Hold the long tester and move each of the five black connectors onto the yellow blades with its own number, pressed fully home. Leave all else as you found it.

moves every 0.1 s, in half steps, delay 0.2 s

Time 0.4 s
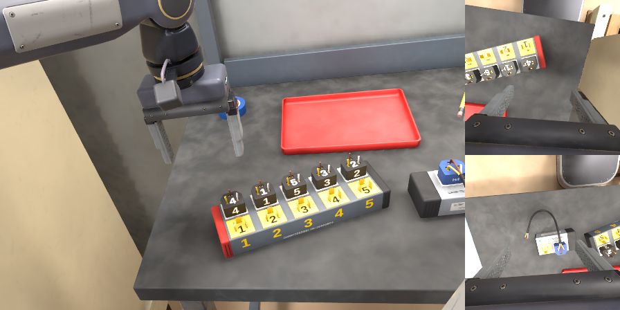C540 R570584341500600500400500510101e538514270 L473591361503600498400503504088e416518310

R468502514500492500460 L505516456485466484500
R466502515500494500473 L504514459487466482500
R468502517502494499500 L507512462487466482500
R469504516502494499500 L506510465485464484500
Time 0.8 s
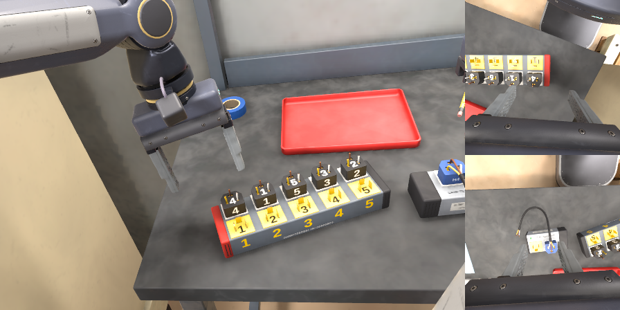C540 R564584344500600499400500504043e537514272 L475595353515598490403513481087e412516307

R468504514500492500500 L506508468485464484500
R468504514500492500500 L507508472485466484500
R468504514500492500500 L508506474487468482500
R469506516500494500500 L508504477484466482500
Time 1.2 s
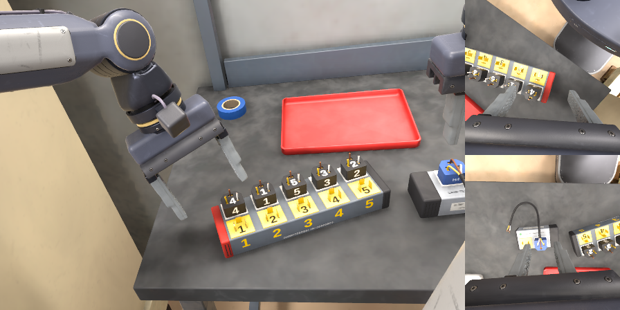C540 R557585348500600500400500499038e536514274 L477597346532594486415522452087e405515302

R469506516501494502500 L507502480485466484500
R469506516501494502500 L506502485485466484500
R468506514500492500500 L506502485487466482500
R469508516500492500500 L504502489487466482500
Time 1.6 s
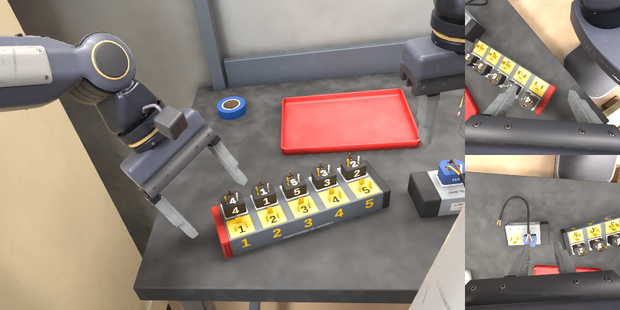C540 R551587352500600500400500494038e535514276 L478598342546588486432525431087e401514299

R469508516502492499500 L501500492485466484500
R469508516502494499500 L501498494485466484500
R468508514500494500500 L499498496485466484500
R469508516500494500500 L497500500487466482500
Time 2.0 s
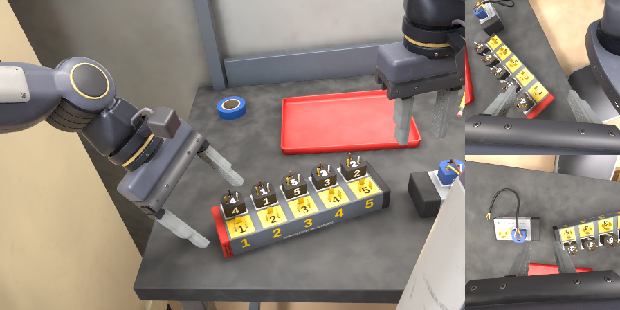C540 R546589355500600500401500489038e533514279 L479599340558581489452524416087e398514297

R469508516500492500500 L495498504487464482500
R469510516500492500500 L494498505485466484500
R471510514500494500500 L492498506485466484500
R469510516500494500500 L489498508485466484500
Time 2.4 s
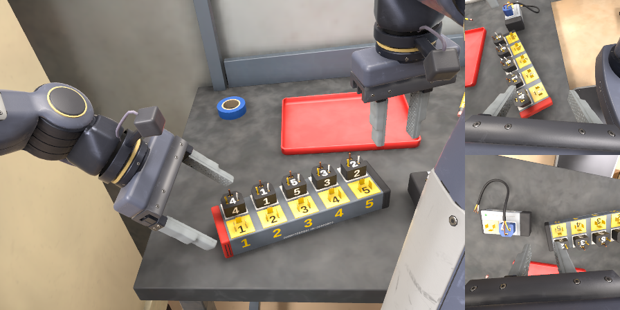C540 R539591358500600500401500484038e532514282 L479598341569572498477519405087e394514294

R468510514501492502500 L486498511488466484500
R468510514501492502500 L482498513488466484500
R471510514500494500500 L481500514485466484500
R474508515500494500500 L481498514486470485500
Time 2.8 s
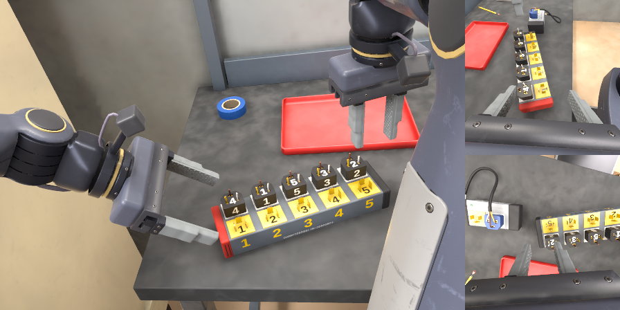C540 R533593362500600500402500479038e530515286 L476598343576564509503510401087e390514291

R478508511 L483500510492476489500
R486506505502496499500 L489500506495484494500
hold
R499498498 L499498498
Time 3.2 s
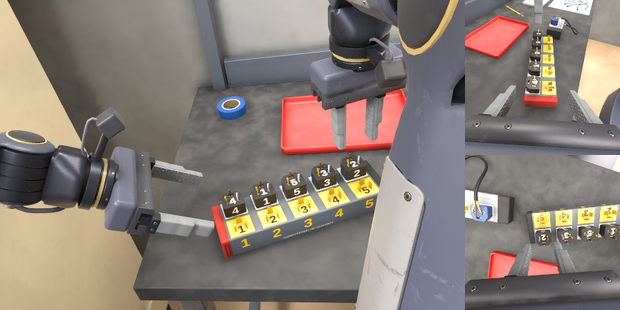C540 R528595365500600500403500476038e527515289 L473599346579558520524500403087e387514289

L499498498500500500500
hold
hold
L500500497
R499498496 L499498496
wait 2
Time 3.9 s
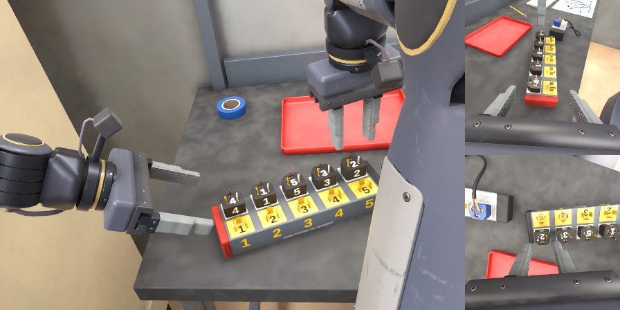C540 R528595365500600500403500475038e527515289 L472598346579557520525500403087e387514288

hold
R502502499 L504504499
R502520499 L518530504
R501540502 L533556508
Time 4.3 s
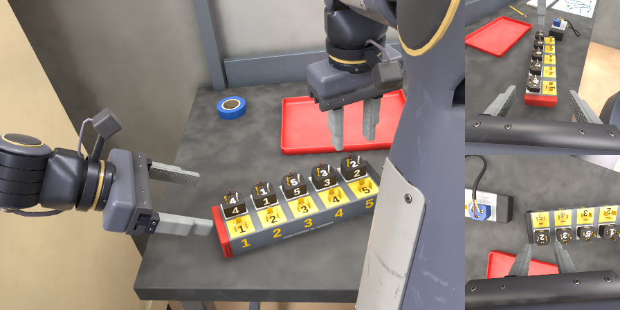C540 R528595365500600500403500475038e527515289 L473599346579557520525500403087e387514289

R501548502 L533568508
R502546499 L521562504
R499538496 L509548498
R498532497 L503536498
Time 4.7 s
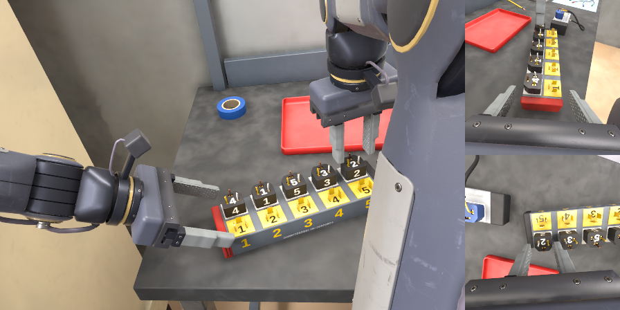C540 R528603365500600500403500475038e527516292 L478610348579558520525500403087e392516300

R499518498 L500520497
hold
R500498497
L499498498500500500460
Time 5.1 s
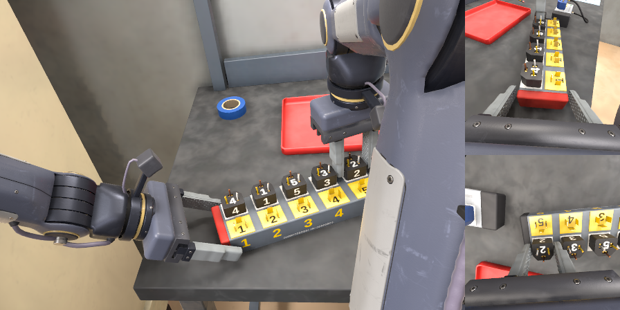C540 R528609365500600500403500475038e527517294 L479616348579557520525500403087e395519309

L500498500500500500460
L500498500500500500460
hold
L500500497500500500460
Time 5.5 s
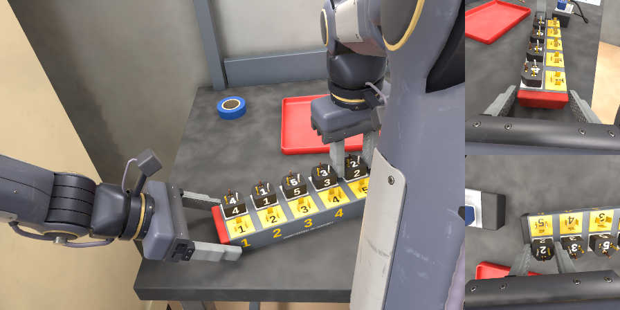C540 R528609365500600500403500475038e527517294 L479616348579558520525500403075e395519309

L500500497500500500490
L500500497500500500490
L500504497500500500490
L499508498
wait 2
R499498498500500500463
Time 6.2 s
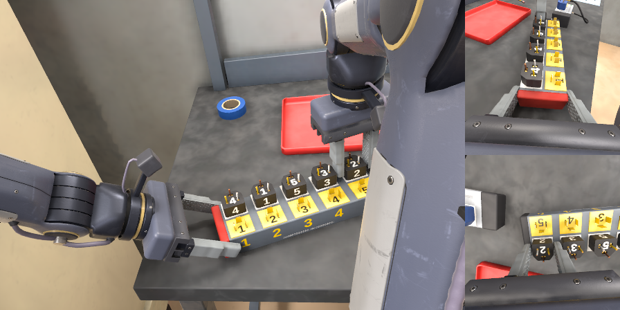C540 R528609365500600500403500475038e527517294 L479616348579557520525500403075e395519309

R499498498
hold
hold
hold
hold
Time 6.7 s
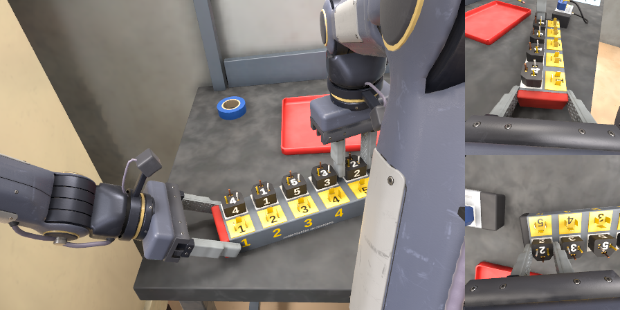C540 R528609365500600500403500475033e527517294 L479616348580557520525500403075e395519309

R500498500500500503500
R500496500499500508500
R500494500498500511500
R500494500502500493500
R500494500506502478500
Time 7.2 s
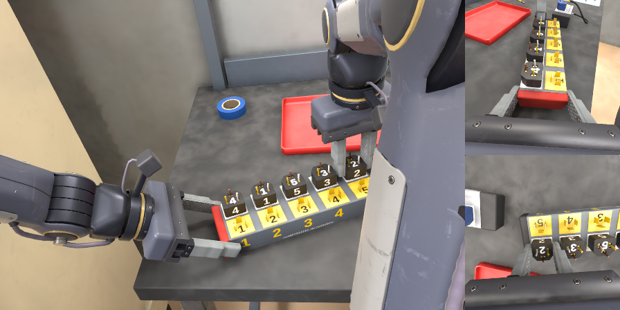C540 R528609365497600499403497475032e528517294 L479616348580557520525500403075e395519309

R500494500500502497500
R502494499494500522500
R502496499499500506500
R500494500507500480500e476490491
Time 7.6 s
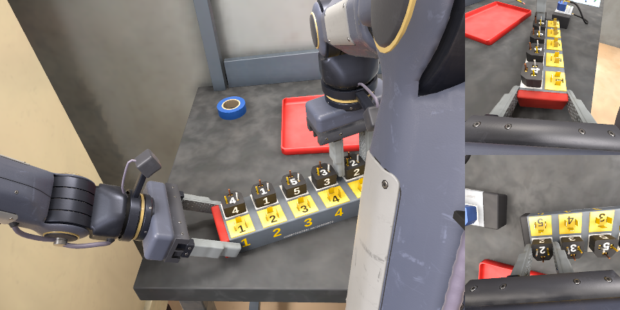C540 R527608365503600500403503475032e526517294 L479616348580556521525500403075e396519309

R499492498502500493500 L498508497
R500494500496500521500
R502496499498500507500
R499494498506500478500
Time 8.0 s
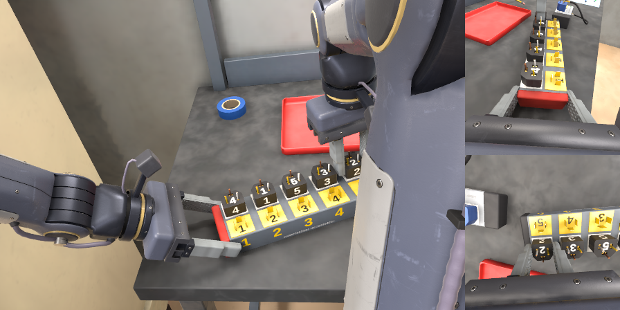C540 R528608365503600501403503475032e525516294 L479616348580556521525500403075e396519310

R499492498502500493500
R500494500497500522500
R502496499499500508500
R499494498506500478500
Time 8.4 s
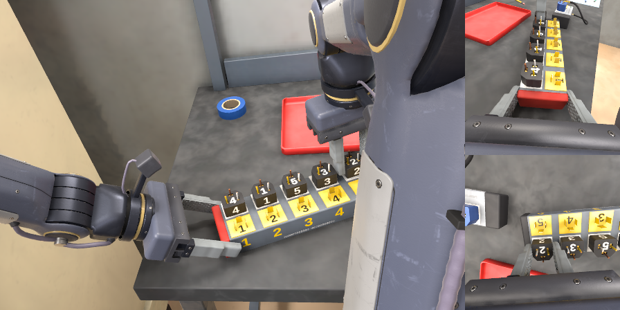C540 R527608365504600500403504475032e525516293 L479616348580556521525500403075e396519310

R497492500502500493500
R500494500495500524500
R502496499499500508500
R500494500508500477500
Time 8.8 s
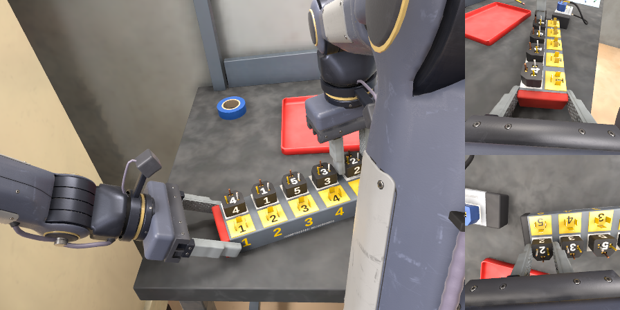C540 R528607365500600500403500475032e527517294 L479616348580556521525500403075e396519310

R497492500502500493500
R500494500494500525500
R502496499499500508500
R499496498508500477500
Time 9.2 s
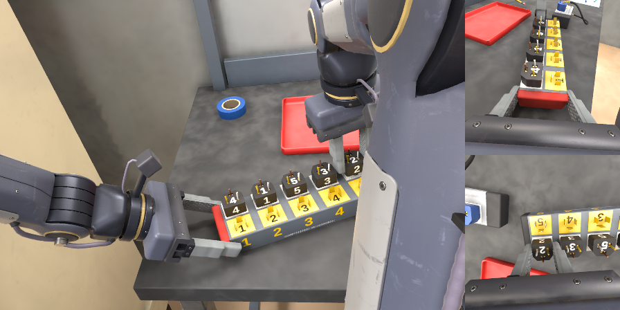C540 R527607365504600501403504475032e526516293 L479616348580556521525500403075e396519310

R499494498504500492500
R502494499494500525500
R502496499497500510500
R499496498506500475500
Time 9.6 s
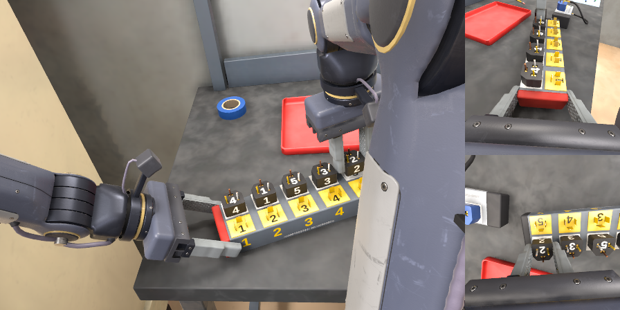C540 R527607365504600501403504475032e526516293 L479616348580557521525500403075e396519310

R499494498502500493500
R502494499492500529500
R503496500494500522500
R497496500502500493500
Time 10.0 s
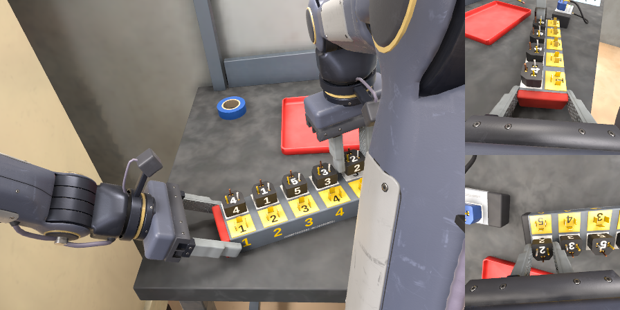C540 R528606365504600501403505475032e526516292 L479616348580557521525500403075e396519309

R493494498505500486500
R498496497502500493500
hold
hold
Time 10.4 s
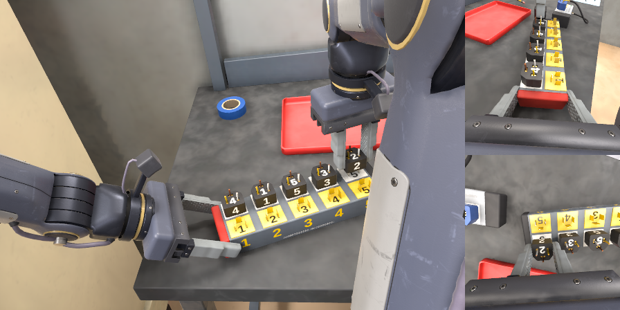C540 R528605365500600500403500475032e527516293 L479616348580557521525500403075e396519309

R500482497
R498464497
R482462489
R464474479
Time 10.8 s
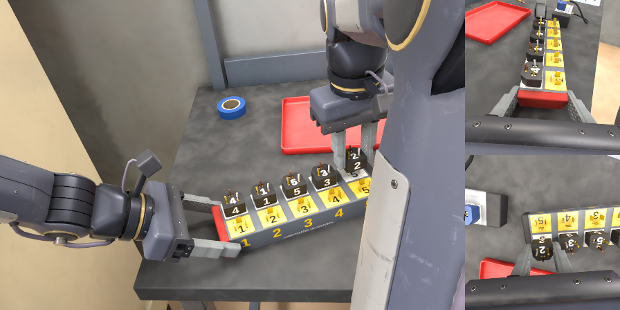C540 R528604365500600500403500475032e527516292 L479616348580557520525500403075e396519309

R443484468
R427488460
R419494456
R422500456498500501500
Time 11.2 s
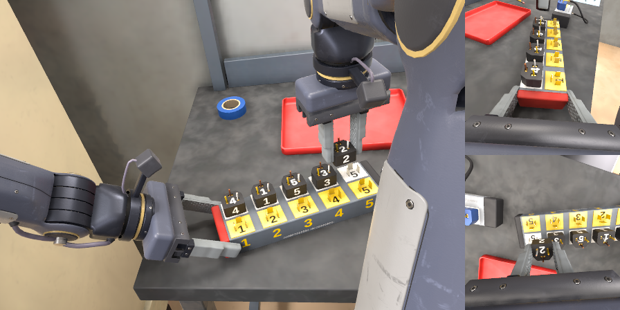C540 R519598360500600501403500475032e527514285 L479616348580557520525500403075e396519309

R422504456
R424506455
R441510464
R459514476
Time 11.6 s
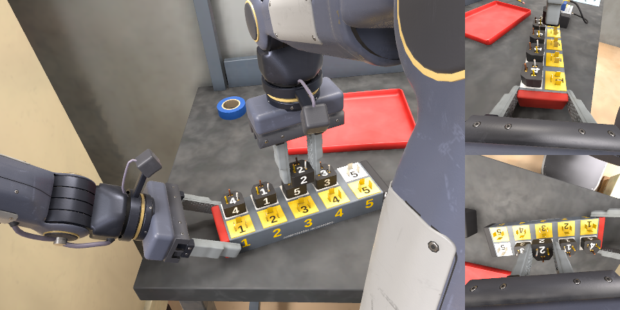C540 R503598351500600500403500475032e525512281 L479616348580557520525500403075e396519310

R478526487e485500504
R491532494
R499524498
hold
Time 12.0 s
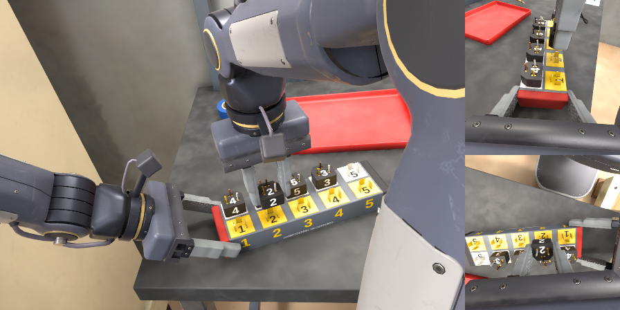C540 R495603347500600500403500475032e522512281 L479616348580557520525500403075e395519309

hold
hold
R500500497
R500504497
R500508497
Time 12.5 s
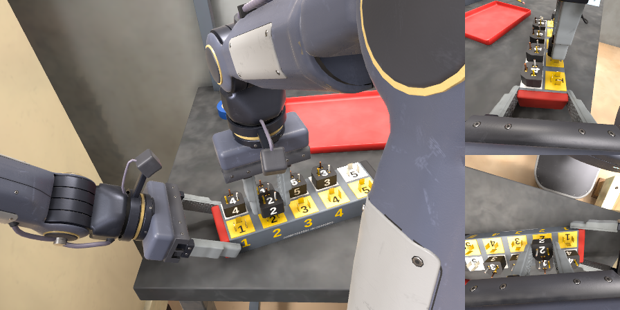C540 R495605347500600500403500475032e522512282 L479616348580557520525500403075e395519309

R500512497
R499514498
R502514499
R502512499
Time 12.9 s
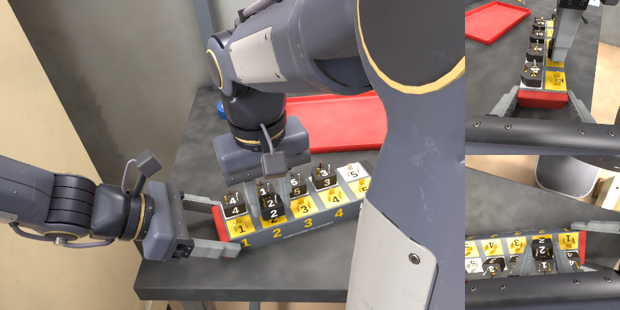C540 R495607347500600500403500475032e522513283 L479616348580557520525500403075e396519309

hold
R502508499
hold
R502508499500500500510
R502508499500500500505
hold
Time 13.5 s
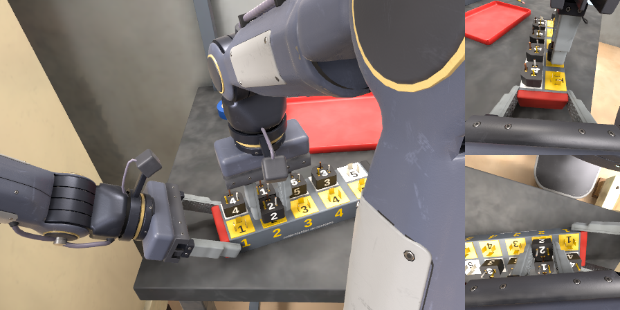C540 R495607347499600500403499475032e522513283 L479616348580557520525500403075e396519310

hold
hold
hold
R499494498
R499478498
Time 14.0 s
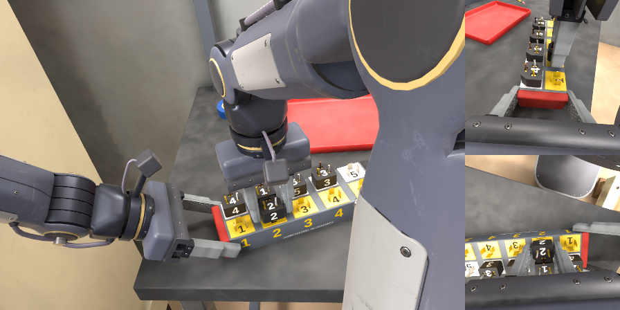C540 R495609347500600500403499475037e522513283 L479616348580557520525500403075e395519309

R500464500
R498466501
R498478501
hold
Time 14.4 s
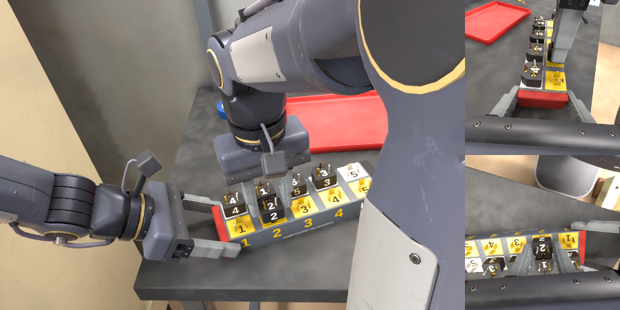C540 R495605347499600500403500475037e522512282 L479616348580557520525500403075e395519309

hold
hold
R500500500500500500486
hold
hold
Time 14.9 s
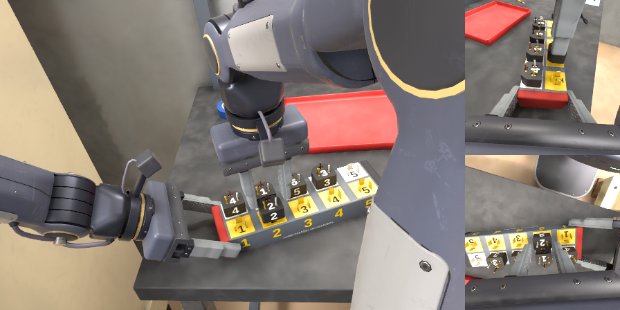C540 R495602348499600500403499475037e523512281 L479616348580557520525500403075e395519309

R500498497
hold
hold
R500508497
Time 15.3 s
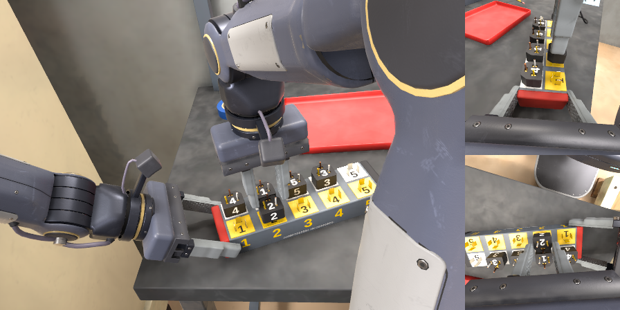C540 R495602348499600500403499475023e523512281 L479616348580557520525500403075e395519309

R500524497
R500532497
R500526500
R500530500499500498500
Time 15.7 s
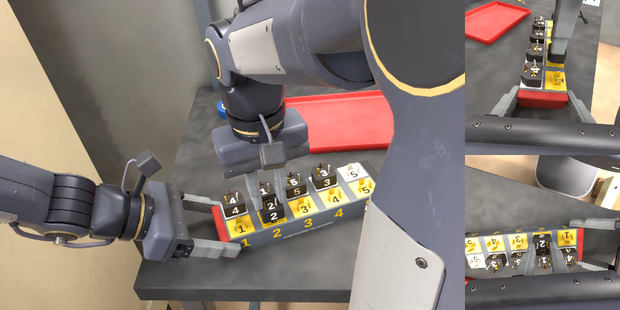C540 R495604348500600500403499475023e522513282 L479616348580557520525500403075e395519309

R500534500
R500530500
hold
hold
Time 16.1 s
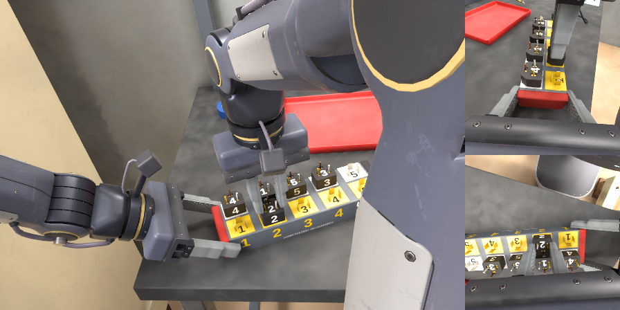C540 R495606348500600500403500475023e522513283 L479616348580557520525500403075e396519310

R500498500
R500472503500500500514
R495464516
R491472532
R489492538
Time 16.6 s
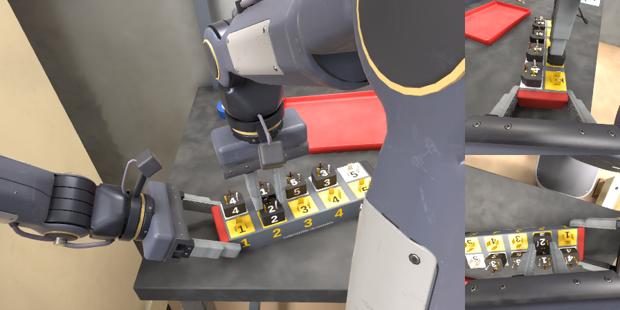C540 R495603348500600500403500475023e522513282 L479616348580557520525500403075e395519309

R491504534
R496520521
R499532506
R500538497
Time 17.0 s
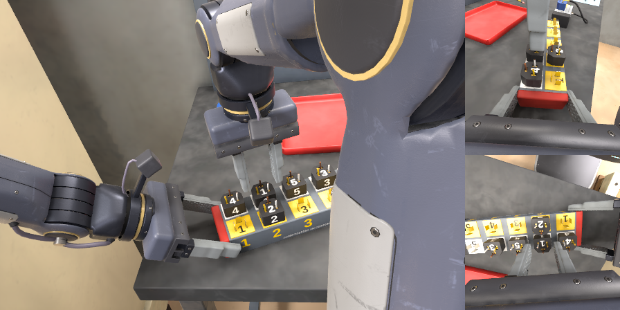C540 R493602356500600500403500475037e518514288 L479616348580557520525500403075e395519309

R500532497
R500518500
hold
hold
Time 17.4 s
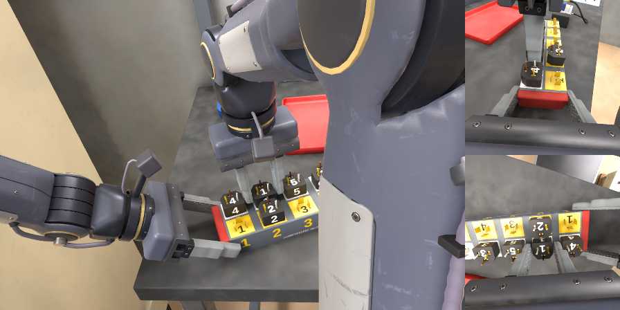C540 R493609356500600500403500475037e517515291 L479616348580557520525500403075e395519309

R500500497
R500500497500500500463
hold
hold
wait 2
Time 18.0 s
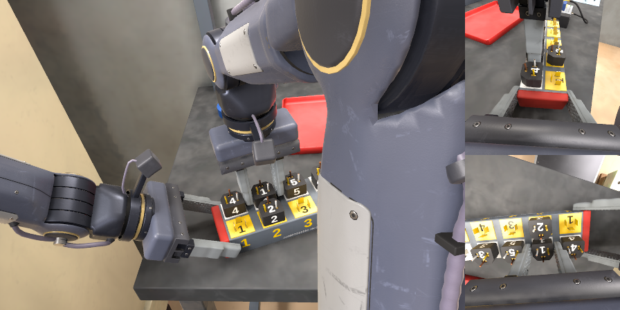C540 R493609356500600500403500475035e517515291 L479616348580557520525500403075e396519309

hold
R502498499501500502500
R502496499499500508500
R502492499498500511500
R502492499502500493500
